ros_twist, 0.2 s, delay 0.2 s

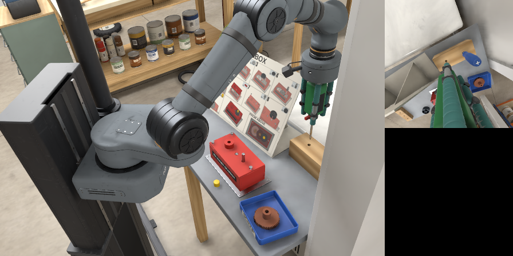R 538 286 1061, 0 -1 -100, 81 -59 0, 47. Base. Camera 392 -555 1722, -21 74 -64, 98 17 -11

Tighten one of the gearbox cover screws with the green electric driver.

twist: {linear: {x: -0.128, y: -0.086, z: 0.023}, angular: {x: 0.00, y: 0.00, z: 0.00}}
gripper: {position: 0.038}
cmd_vel: {linear: {x: 0.000, y: 0.000}, angular: {z: 0.00}}
